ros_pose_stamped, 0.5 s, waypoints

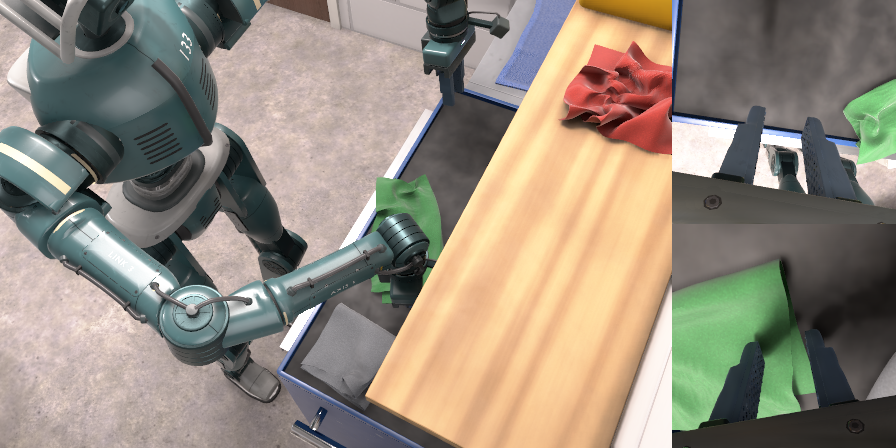R 522 -7 409, 1 9 -100, 42 -90 -8, 33. L 439 330 517, 18 -14 -98, 0 -99 14, 30. Base. Camera 736 -403 1417, -34 39 -86, 86 49 -12
right_pose: {position: {x: 0.5219, y: -0.0069, z: 0.4087}, orientation: {x: -0.975, y: -0.216, z: -0.016, w: 0.044}}
right_gripper: {position: 0.0331}
left_pose: {position: {x: 0.4387, y: 0.3300, z: 0.5170}, orientation: {x: 0.994, y: 0.007, z: 0.088, w: 0.069}}
left_gripper: {position: 0.0296}
base: {forward: 0.0000, left: 0.0000, turn_left: 0.000}

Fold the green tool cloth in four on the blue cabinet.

right_pose: {position: {x: 0.5217, y: -0.0070, z: 0.4005}, orientation: {x: -0.975, y: -0.216, z: -0.016, w: 0.044}}
base: {forward: -0.0001, left: 0.0000, turn_left: 0.000}
